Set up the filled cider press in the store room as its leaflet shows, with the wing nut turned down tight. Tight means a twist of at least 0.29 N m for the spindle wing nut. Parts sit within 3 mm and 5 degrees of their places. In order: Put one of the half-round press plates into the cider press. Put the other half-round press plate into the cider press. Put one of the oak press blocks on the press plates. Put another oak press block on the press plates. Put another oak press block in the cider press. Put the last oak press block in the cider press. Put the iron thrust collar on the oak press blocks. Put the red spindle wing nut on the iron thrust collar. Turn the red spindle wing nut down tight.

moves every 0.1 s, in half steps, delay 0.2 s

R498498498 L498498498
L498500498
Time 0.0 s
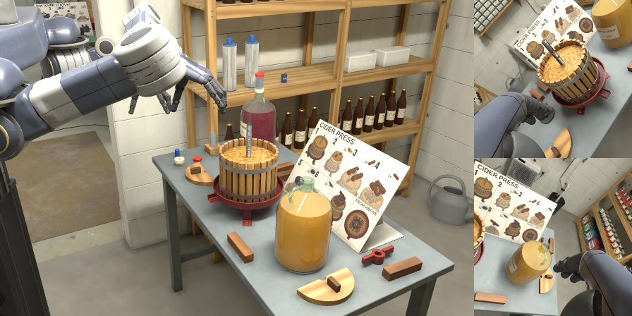C527 R475597499500600500600500508096t515488623i521606624m504606625r487607622l472604602e463548419 L428630578500600500400500492096t515512623i521394624m504394625r487393622l472396602e342626567

L498504496498500500500
L500510496494500500500
L502518494490500499500
L505526490486500499500
L509534488484500499500
L511542485480498501500
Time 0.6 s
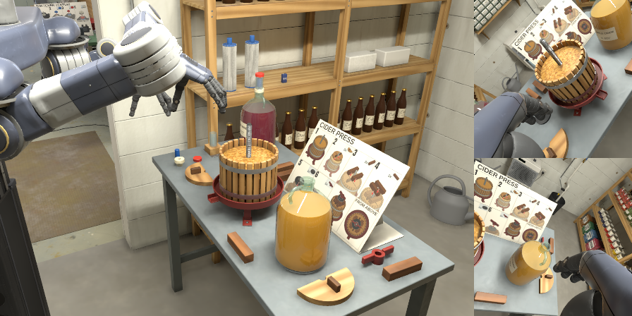C527 R475597499500600500600500508096t515488623i521606624m504606625r487607622l472604602e463548419 L428633578500600495400499492096t515512623i521394624m504394625r487393622l472396602e342627565

L513550479476500501500
L516558471474502501500
L520564463472502501500
L526568453470502498500
L531572442468504498500
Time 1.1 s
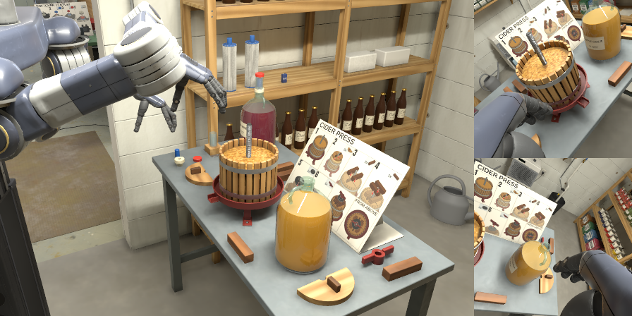C527 R475597499500600500600500508096t515488623i521606624m504606625r487607622l472604602e463548419 L432646572500597474400498493096t515512623i521394624m504394625r487393622l472396602e346635558

L538574428466508498500
L544572414466510498500
L549568402468512498500e542534454
L554562389470514496500e551534449
L560552375472518497500e557530449
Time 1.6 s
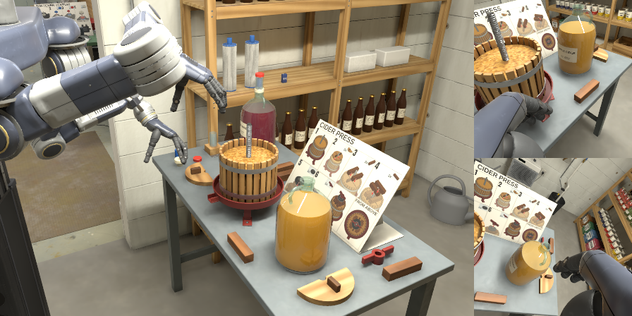C527 R475597499500600500600500508096t515488623i521606624m504606625r487607622l472604602e463548419 L442666554498583445400497499096t515512623i521394624m504394625r487393622l472396602e353644546

L565542365474520495500e562526453
L565530357476522491500e566522453
L566518353481526489500e570518456
L566506353485528487500
R496500498 L564496355491528486500
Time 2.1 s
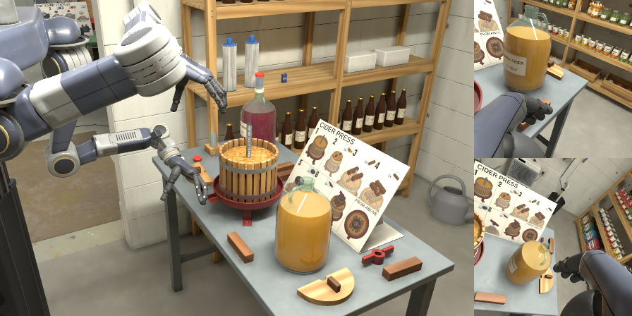C527 R475597499500600500600500508096t515488623i521606624m504606625r487607622l472604602e463548419 L460679518489566425402504518096t515512623i521394624m504394625r487393622l472396602e370652533

L559488359495530484500e582502468
L555482369501530482500e585496474
L552480383507530480500e585492480
L546480392511530479500e585486484
L545480410513526477500e583480488
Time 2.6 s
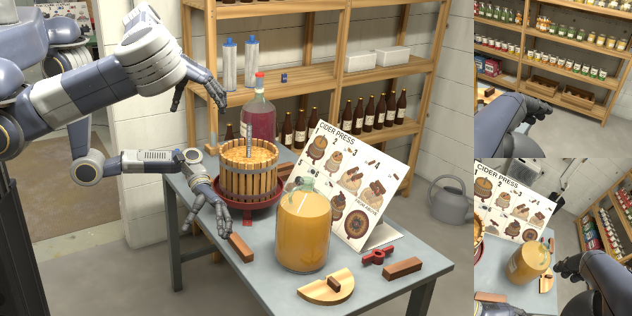C527 R475597499500600500600500508096t515488623i521606624m504606625r487607622l472604602e463548419 L478678478475562426413519545096t515512623i521394624m504394625r487393622l472396602e392653524

L544484428517526475500e580476494
L541490444521524475500e578472498
L542494460525520475500e572468502
L543498476527518475500e570466506
L546502492527516475500e566464509
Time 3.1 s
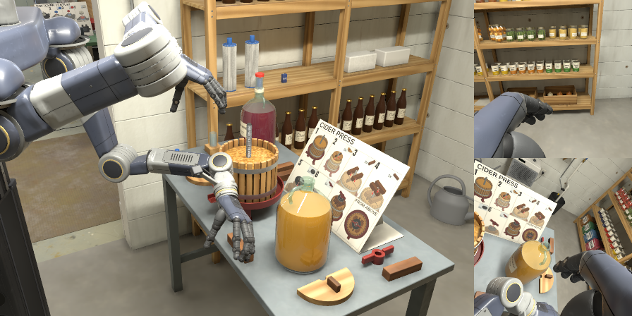C527 R475598498500600500600500508096t515488623i521606624m504606625r487607622l472604602e463548419 L491675456472578444434527570096t515512623i521394624m504394625r487393622l472396602e416648521

L548502506527514477500e560462511
L547502516527512479500e554462511
L545504524527510479500e547464512
L545504530527506481500e539466512
L542500534525504483500e535468512
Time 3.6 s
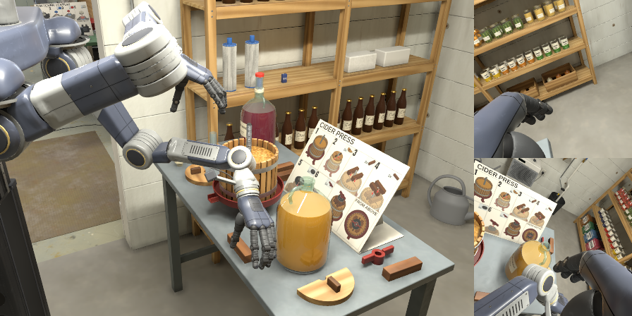C527 R475598498500600500600500508096t515488623i521606624m504606625r487607622l472604602e463548419 L505676456483594472451517586096t515512623i521394624m504394625r487393622l472396602e433637524

L536500534521504487500e532470510
L532498532517504489500e526474509
L525498527514504491500e520478507
L517498521510502493500e514482505
L511496515506500494500
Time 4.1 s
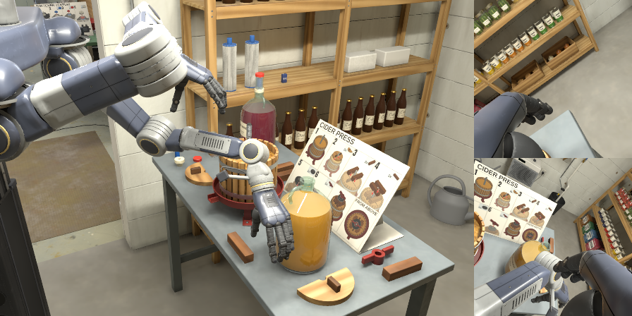C527 R475598498500600500600500508096t515488623i521606624m504606625r487607622l472604602e463548419 L518677466496600494458504590096t515512623i521394624m504394625r487393622l472396602e442629527

L504498506504500498500
hold
L498498500
hold
hold
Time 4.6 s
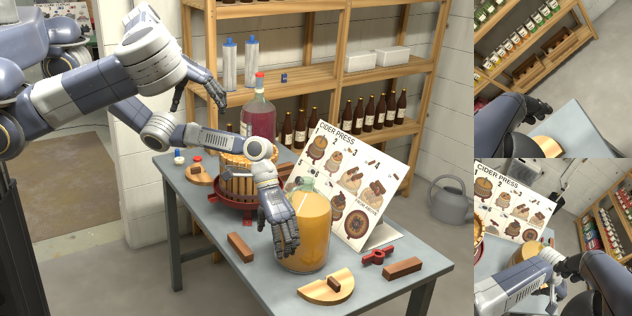C527 R475597499500600500600500508096t515488623i521606624m504606625r487607622l472604602e463548419 L521677469499600500458500591096t515512623i521394624m504394625r487393622l472396602e444627528

hold
L496498500
L494496500
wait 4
Li501500500r500507501l500501500
Li502500500m501500500r500533498l502518507
Lm502500500r502561474l505549500
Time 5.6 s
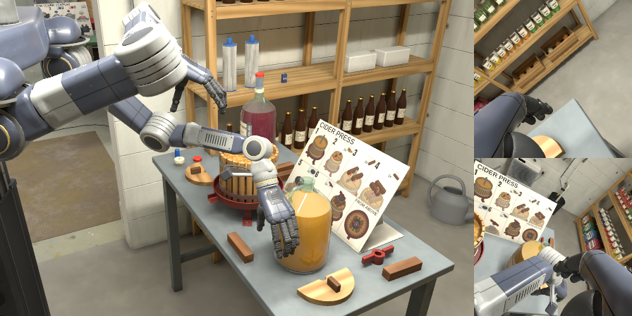C527 R475597499500600500600500508096t515488623i521606624m504606625r487607622l472604602e463548419 L521677469500600500458500591096t515512623i521394624m504394625r487393622l472396602e444627528

Li502500500r502553453l507561474
Lr504528453l505541454
Lr502506474l503514463
Lr500501492l500500482
Lr500499495l500499493
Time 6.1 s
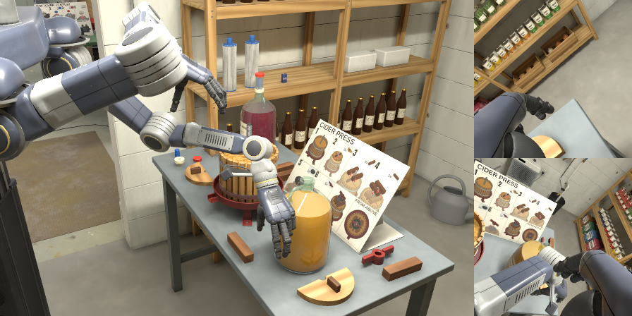C527 R475597499500600500600500508096t515488623i521606624m504606625r487607622l472604602e463548419 L521677469500600500458500591096t515512623i524395624m506394625r490460578l478461579e444627528

hold
Lr500500498e509490514
Lr500500499e515482525
Le515480525
Le515478521
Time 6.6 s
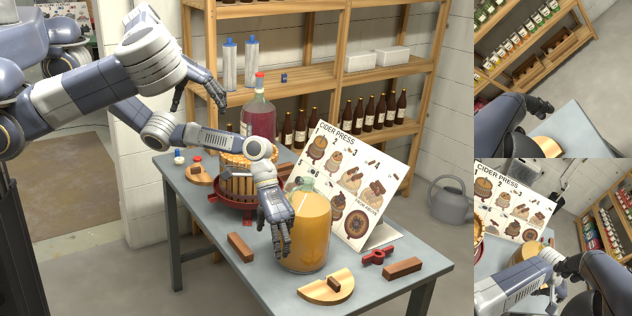C527 R475598498500600500600500508096t515488623i521606624m504606625r487607622l472604602e463548419 L520677469499600500459500591096t515512623i524395624m506394625r490460567l478461560e444626530

Le515476521
Le515474519
Le515474517
Le511478511
hold
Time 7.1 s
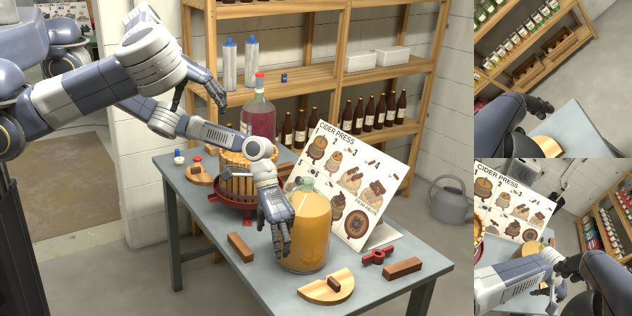C527 R475597499500600500600500508096t515488623i521606624m504606625r487607622l472604602e463548419 L521677469500600500458500591096t515512623i524395624m506394625r490460566l478461559e448621537

hold
hold
L489500515500500498500t500497501i500506501m500503500
L478504537t500489501i500515501m500512500
L462508568502500498500t500488501i500514500m500512500
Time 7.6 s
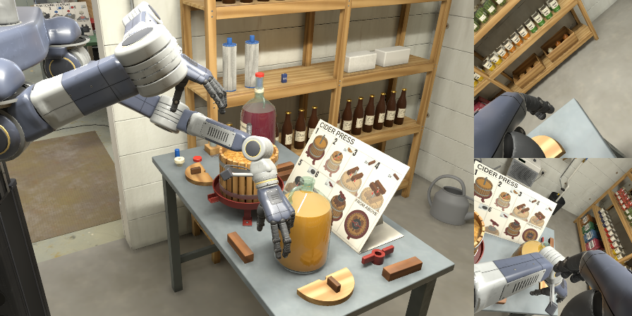C527 R475597499500600500600500508096t515488623i521606624m504606625r487607622l472604602e463548419 L521677469500600500458500591096t515512623i524395624m506394625r490460566l478461559e450618538

L445512593t500488500i500511500m500512500e448534583
L435512605502500498500t500489500i500512500m500512500e429538588
L429512604502502496500t500487500i500513500m500512500e418538580
L427510604504502496500t500487500i500512500m500512500
L427510604t500489500i500505500m500512500
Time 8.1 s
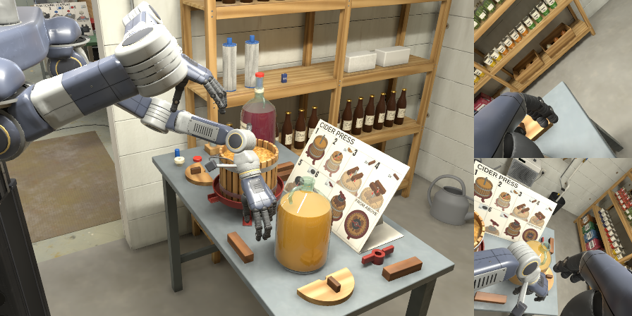C527 R475597499500600500600500508096t515488623i521606624m504606625r487607622l472604602e463548419 L509680489502600501458500591068t515496624i524415626m506411625r490460566l478461559e436627557

L426510606504500498500t500490500i500505500m500507500
L428508608504502496500t500498500m500505500e400522539
L430508609504502496500t500497500m500503500e404512533
L432508611504502498500i500502500
L436508611504502498500t500492499i499504500m500504499r500500498l501500499
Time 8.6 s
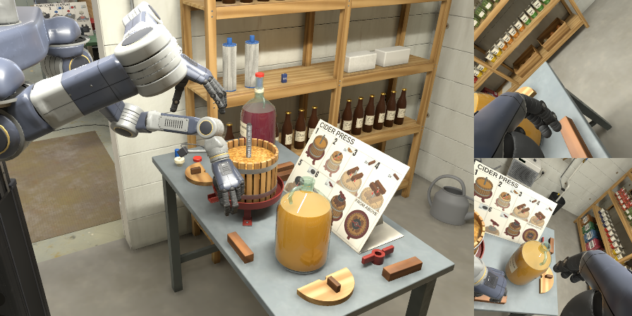C527 R474598499500600500600500508096t515488623i521606624m504606625r487607622l472604602e463548419 L489682519507600504459499591038t515480625i524428625m506426625r490460566l478461559e407636572

L438508613506500496500t500498500i500501500m500501500r499500500l501500500
L442506615506500496500t500501500i500499500m501499500r500500501e429492512
L446508615504502498500r500500501e443484517
L448508617504502498500m500499500e453482516
L452508620504502496500e463482514
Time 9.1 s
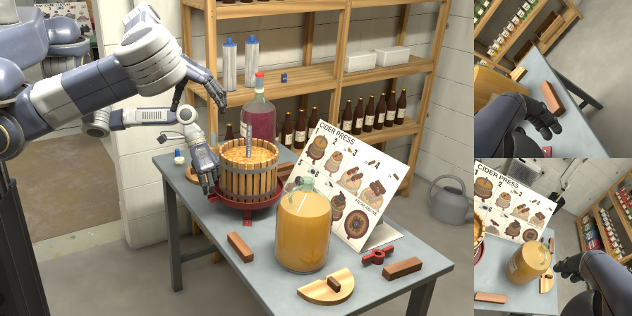C527 R474597499500600500600500508096t515488623i521606624m504606625r487607622l472604602e463548419 L472684550512599508459498591032t515476624i524430625m506429625r490460566l479461559e382638575

L458508622504500496500e475480517
L464510620504500496500e489476521
L468512621e503474528
L474514621504500498500e514472533
L484518619504502496500e530470534
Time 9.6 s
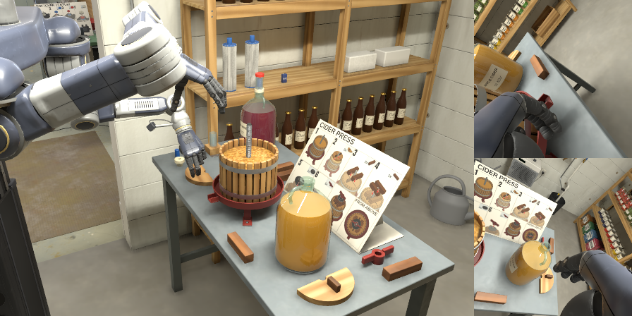C527 R474597499500600500600500508096t515488623i521606624m504606625r487607622l472604602e463548419 L459687583516598511460496592034t515478624i524429625m506428625r490460566l479461559e372632579

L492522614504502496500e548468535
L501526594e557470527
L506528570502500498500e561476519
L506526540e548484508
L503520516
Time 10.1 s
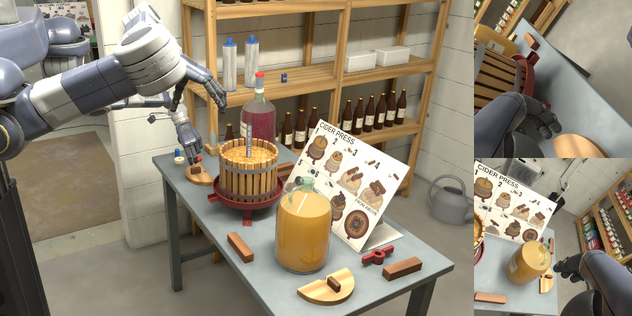C527 R474597499500600500600500508096t515488623i521606624m504606625r487607622l472604602e463548419 L456693615518598512461496592034t515478624i524429625m506428625r490460566l479461559e382624588

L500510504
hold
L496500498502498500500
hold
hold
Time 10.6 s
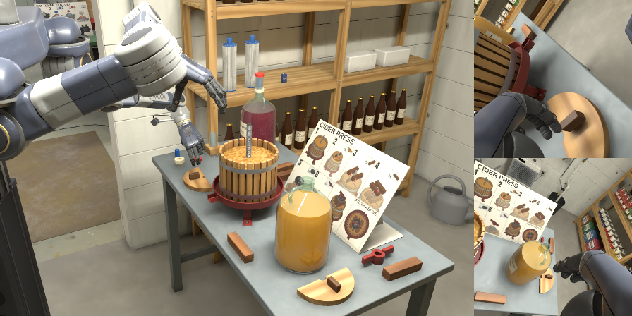C527 R475597499500600500600500508096t515488623i521606624m504606625r487607622l472604602e463548419 L457698621519597513461496592034t515478624i524429625m506428625r490460566l479461559e390622590

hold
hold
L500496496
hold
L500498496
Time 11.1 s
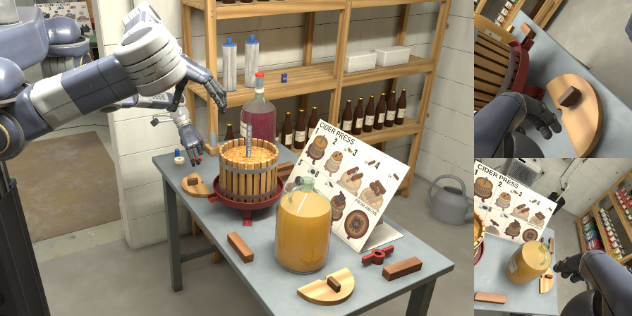C527 R475597499500600500600500508096t515488623i521606624m504606625r487607622l472604602e463548419 L457698621519597513460495592034t515478624i524429625m506428625r490460566l479461559e389622589

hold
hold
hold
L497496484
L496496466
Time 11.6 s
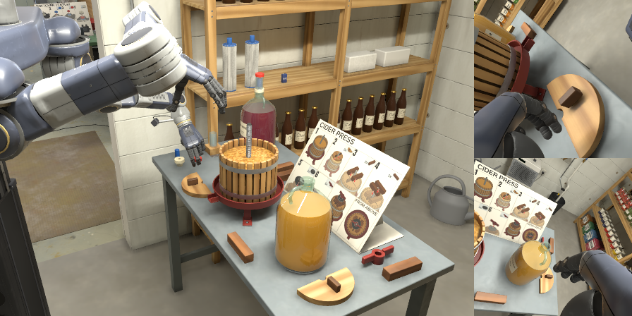C527 R475597499500600500600500508096t515488623i521606624m504606625r487607622l472604602e463548419 L457698621519597513460495592034t515478624i524429625m506428625r490460566l479461559e389623589

L493498442
L492498423
L494498426e457526474
L495498438e469518480
L496498456500502500500e483512485
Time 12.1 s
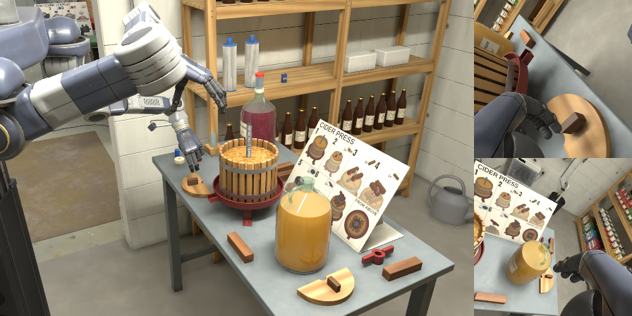C527 R474597499500600500600500508096t515488623i521606624m504606625r487607622l472604602e463548419 L456698607519597514460495592034t515478624i524429625m506428625r490460566l479461559e380628584

L497498474
L499500488
hold
hold
hold
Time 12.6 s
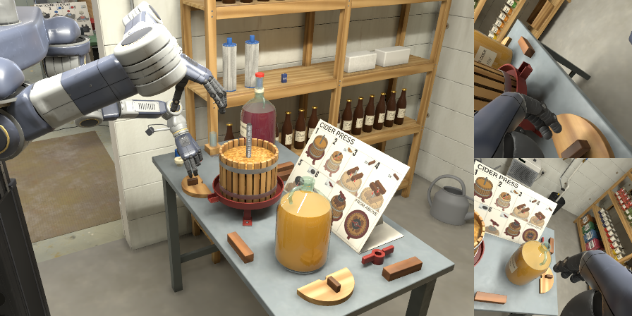C527 R475597499500600500600500508096t515488623i521606624m504606625r487607622l472604602e463548419 L456698599519597514461494592034t515478624i524429625m506428625r490460566l479461559e375632581

L498512498
L498526498
L498536498500498500500
L498540498
L498532498
L498518498
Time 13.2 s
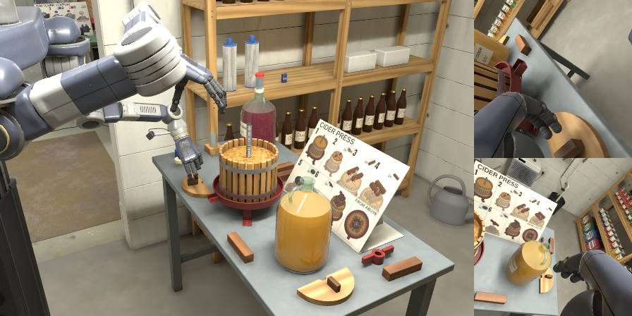C527 R474597499500600500600500508096t515488623i521606624m504606625r487607622l472604602e463548419 L456703599519597514460495592034t515478624i524429625m506428625r490460566l479461559e377633580

L498506498
L498500498
hold
hold
Lt500495500i500505500m500505500
hold
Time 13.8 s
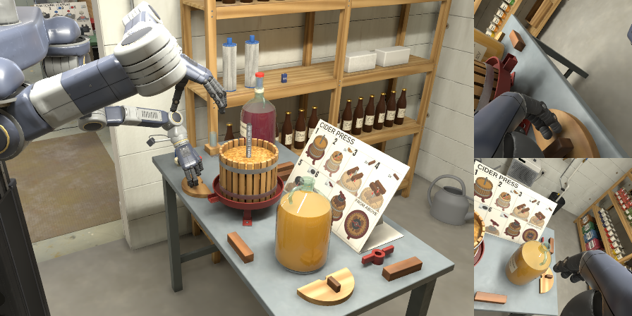C527 R474597499500600500600500508096t515488623i521606624m504606625r487607622l472604602e463548419 L456708599519597514460495592034t515478624i524429625m506428625r490460566l479461559e378634579

Lt500495500i500505500m500505500
Lt500496500i500505500m500505500
Lt500496500i500505500m500505500
Lt500496500i500506500m500505500
Lt500496500i500506500m500505500
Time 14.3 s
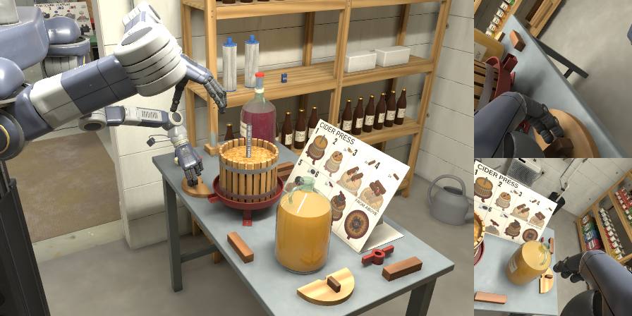C527 R475597499500600500600500508096t515488623i521606624m504606625r487607622l472604602e463548419 L456708599519597514460495591020t515472624i524436626m506436625r490460566l479461559e378634579

Lt500496500i500506500m500505500
Lt500498500m500505500
Lt500499500i500502500m500501500
Lt501488496i498506497m500504497r500500499l500500499
Lt502478492i497511495m500509495r500500497l500500497
Lt503471488i497515494m499512494
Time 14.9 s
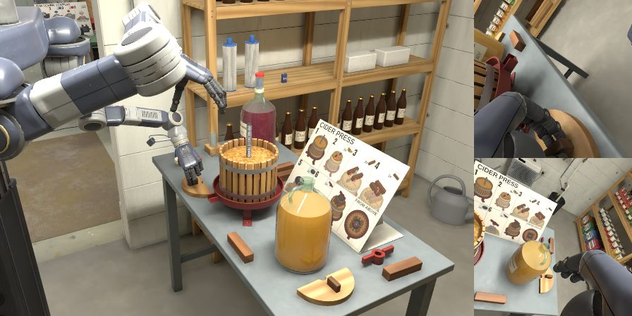C527 R475597499500600500600500508096t515488623i521606624m504606625r487607622l472604602e463548419 L456708599519597514460495592012t515469625i524442626m506442626r490460566l479461559e378634579

Lm499512494r500500497l501500497
Lr500500497
Li497515494r500500497l501499498
L498492498r500500497l500500498
L498482498
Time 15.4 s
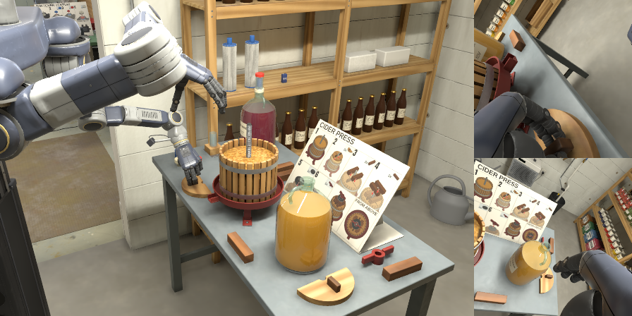C527 R475597499500600500600500508096t515488623i521606624m504606625r487607622l472604602e463548419 L456708599519597514460495591008t515466624i524443626m506443625r490460562l479461556e378634579

L494466494r500499497l500500498
L489448483e470494502
L480436463e454496494
L471428436r500499499l500499499e445506477
L474434431500498500500e451510471
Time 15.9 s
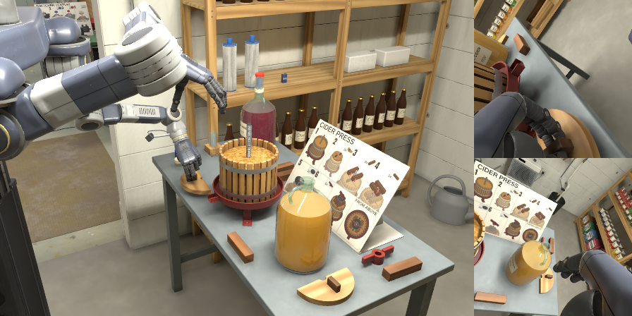C527 R475598499500600500600500508096t515488623i521606624m504606625r487607622l472604602e463548419 L455702598519597514460495591008t515466624i524443626m506443625r490459558l479460553e374633579

L485450443
L494460454498500498500r499499499l500499499e505540446
L496466458498500500500e528562417
L496464456e534554422
L501444440500498500500e540544428
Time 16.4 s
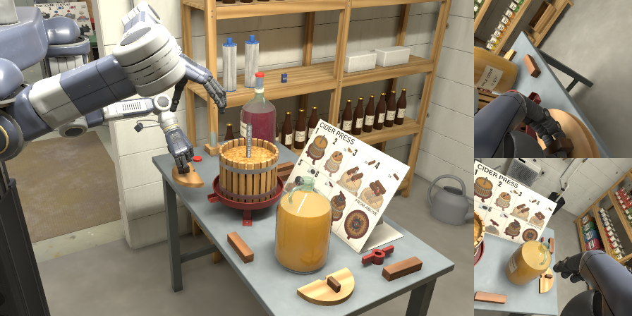C527 R474597499500600500600500508096t515488623i521606624m504606625r487607622l472604602e463548419 L451686583520597514459495591008t515466624i524443626m506443625r490458557l478459551e365638569

L510424424500498500500e545536438
L524416421500496502500e539514482
L538416428
L555416441500498500500e536472576
L568420453e555458595
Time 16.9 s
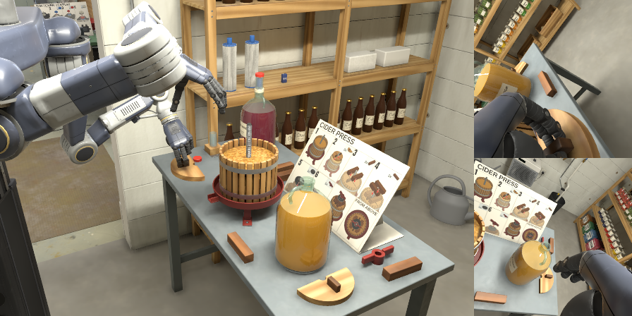C527 R474597499500600500600500508096t515488623i521606624m504606625r487607622l472604602e463548419 L454669566519597514457495590008t515466624i524443626m506443625r490458556l478458551e376649552

L582426472500498500500e577448592
L593434487e590442577
L600448503498496498500e591440559
L599462519
L585482530
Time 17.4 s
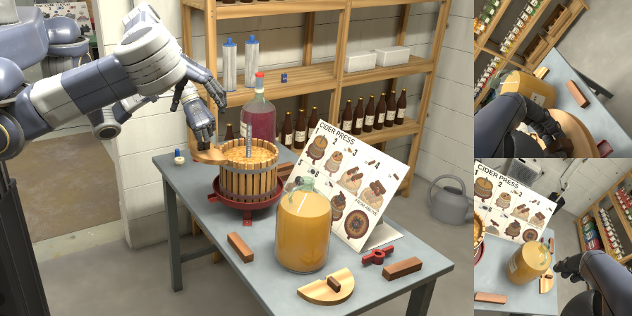C527 R475597499500600500600500508096t515488623i521606624m504606625r487607622l472604602e463548419 L474648556517597515456494589008t515466624i524443626m507443625r490458556l478458551e393637575

L564498531
R496498498 L539510524e526492495
L517514515
hold
hold
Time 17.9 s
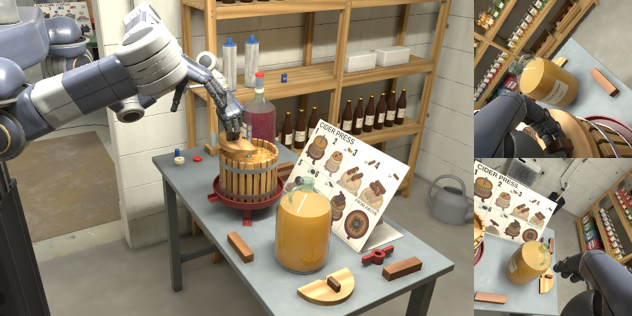C527 R475597499500600500600500508096t515488623i521606624m504606625r487607622l472604602e463548419 L495645562517597514454495589008t515466624i524443626m507443625r490458556l478458551e409627581

L498498500502498498500
hold
hold
L500504500498500498500
L504512502496498496500
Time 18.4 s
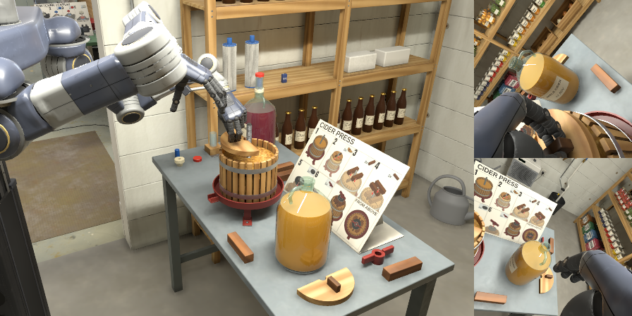C527 R475597499500600500600500508096t515488623i521606624m504606625r487607622l472604602e463548419 L496646564518597515453495588008t515466624i524443626m507443625r490458556l478458551e409628580

L506522504496496496500
L504530502496496498500
L502532500
L498532498
L496528496
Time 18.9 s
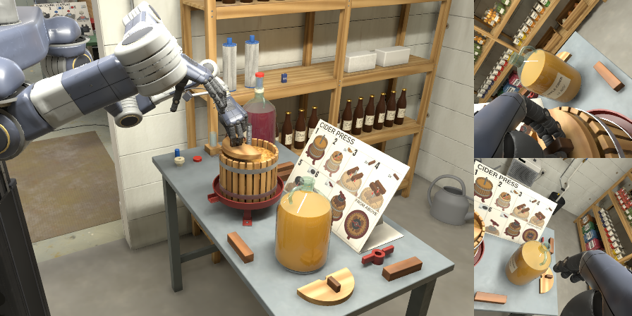C527 R475597499500600500600500508096t515488623i521606624m504606625r487607622l472604602e463548419 L498652565520597513451499587008t515466624i524443626m507443625r490458556l478458551e408630578

L496522496
L496514498
L498506500
L498502498
hold
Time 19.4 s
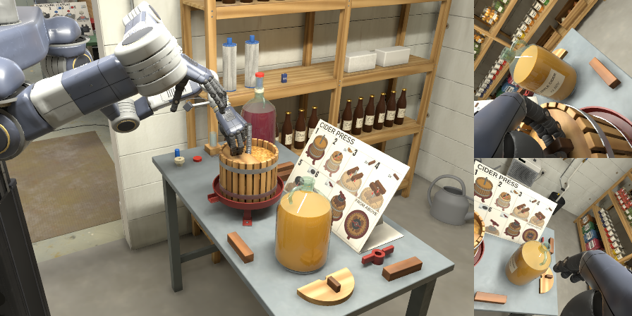C527 R475597499500600500600500508096t515488623i521606624m504606625r487607622l472604602e463548419 L497659564520597512451499587008t515466624i524443626m507443625r490458556l478458551e406633576

hold
Lt502486495i498508497m499506497
Lt501500500i500500501m500501500
Lt500501500i500498500m500499500
Lt500502500i500497500m500497500
Lt500503500i500496500m500496500
Lt500507500i500491500m500492500r500501502l500501501
Lt500509500i500489499m500489500r501503503l501503503
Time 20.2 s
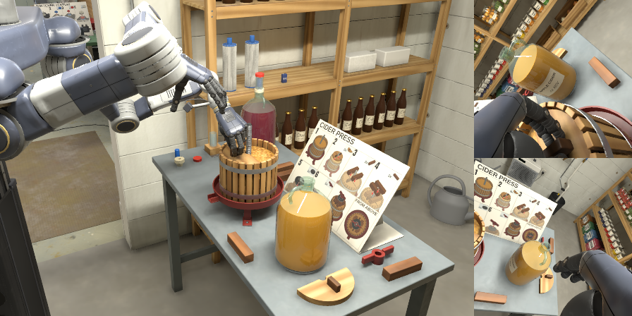C527 R475597499500600500600500508096t515488623i521606624m504606625r487607622l472604602e463548419 L497660564520597513451499587014t515469624i524440626m506440625r490458556l478458551e406634576

Lt500506500r500501506l501502505
Lr500501504
Lr500500503l500500502
L498494498r500500502l500500502
L498484498r500500502
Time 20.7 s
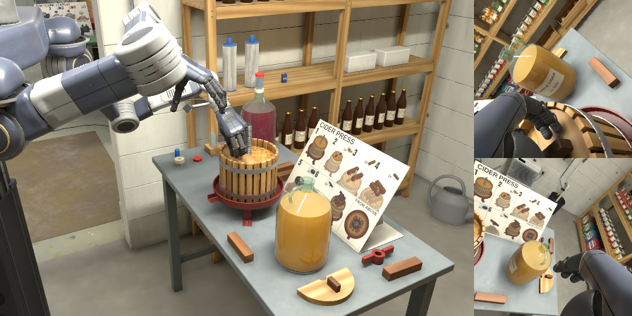C527 R475597499500600500600500508096t515488623i521606624m504606625r487607622l472604602e463548419 L497660564520597513451499587034t515478624i524429625m506429625r490460562l479461556e406634576

L498466498r500500502l500500502
L498446498r500500502
L480438509498500504500r500500502l501500502e507474524
L447446523493500512500e489478527
L420460538489500517500e473488523
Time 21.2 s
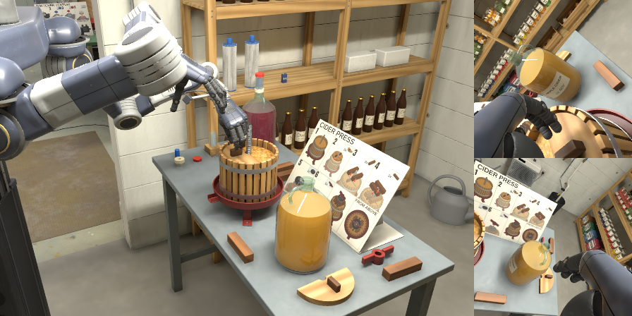C527 R475597499500600500600500508096t515488623i521606624m504606625r487607622l472604602e463548419 L497651565520597512451499587034t515478624i524429625m506429625r490460565l478461558e407631577

L408478543487500519500e463496518
L412490542489500519500
L426492534491500516500
L447490523493500510500e471488517
L465492514496500508500e475484519
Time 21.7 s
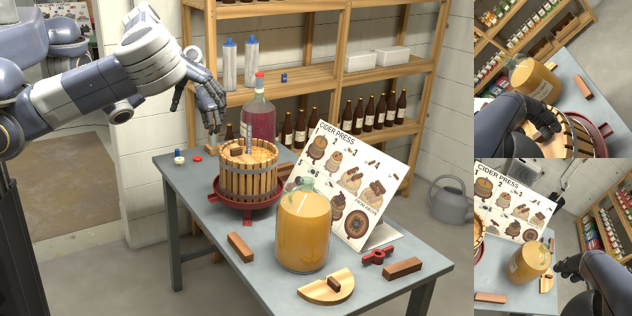C527 R474597499500600500600500508096t515488623i521606624m504606625r487607622l472604602e463548419 L475644575505600503451500587034t515478624i524429625m506428625r490460566l479461560e399629583

L480496507e487488511
hold
hold
hold
hold
R496506496504502504500
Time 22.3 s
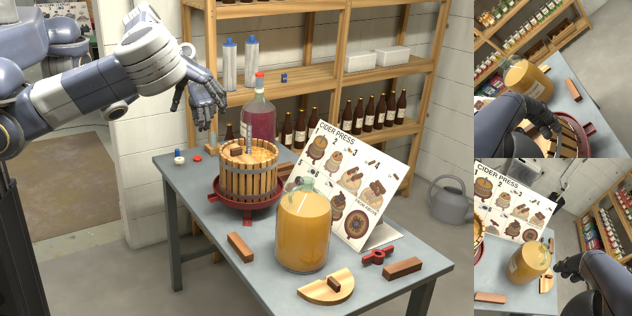C527 R475597499500600500600500508096t515488623i521606624m504606625r487607622l472604602e463548419 L468643578500600500451500587034t515478624i524429625m506428625r490460566l479461560e394627586

R494518496507506510500e503508488
R494530494513512519500e501508480
R490540491521518529500e502514470
R486548491526526537500e502520462
R482552491530534544500e502526456
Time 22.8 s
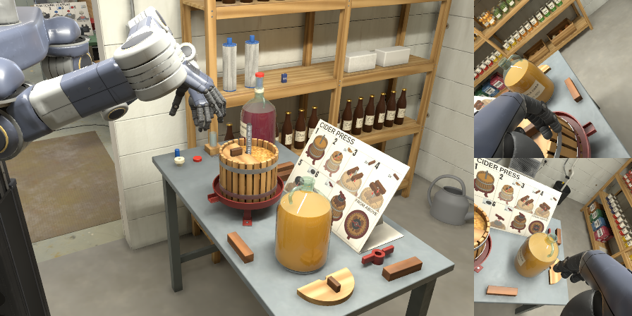C527 R473603499489599508599511502096t515488623i521606624m504606625r487607622l472604602e463549417 L468643578500600500451500587034t515478624i524429625m506428625r490460566l479461560e394627586

R480550493535542550500e499528446
R478544495543552558500e493530438
R482534497547562566500e490536431
R492520500550574573500e484540427
R508504498552586577500e476544423
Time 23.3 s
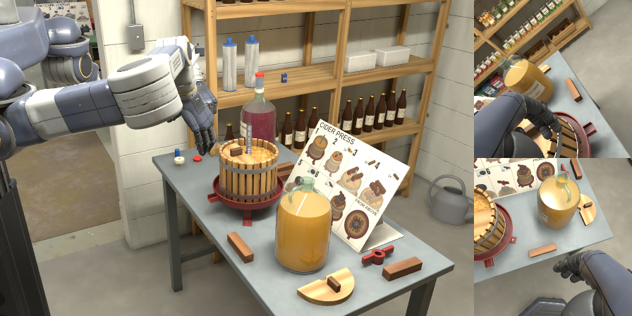C527 R467615499456574551576560477096t515488623i521606624m504606625r487607622l472604602e463556403 L468643578500600500451500587034t515478624i524429625m506428625r490460566l479461560e394627586

R530492492554596583500e468546422
R557484481557604591500e458546418
R582480460559610595500e452550423
R604484433559616599500e442552423
R619498404563618601500e434554429 Le504500500
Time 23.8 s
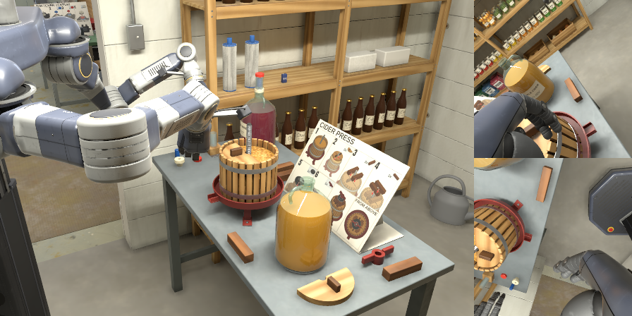C527 R478612499498507600485599493096t515488623i521606624m504606625r487607622l472604602e456568381 L468643578500600500451500587034t515478624i524429625m506428625r490460566l479461560e394627586

R621518372565618601500e427552432
R610540343567618602500e423554442
R587564324569616598500e418554450
R556588315571614594500
R522606315570612588500
